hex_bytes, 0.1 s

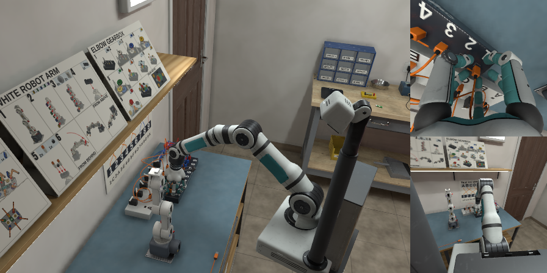R -107 1220 1419, -8 100 3, -54 -2 -84, 41, tips 0 -29 147, 27 -9 146, 16 23 146, -17 23 146, -28 -8 146. Base. Camera 1289, 3 53 85, 100 -5 0

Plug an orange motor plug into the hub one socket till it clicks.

7D68087FB80180080FBCD800800800800800800800800800800800800800800800800800800
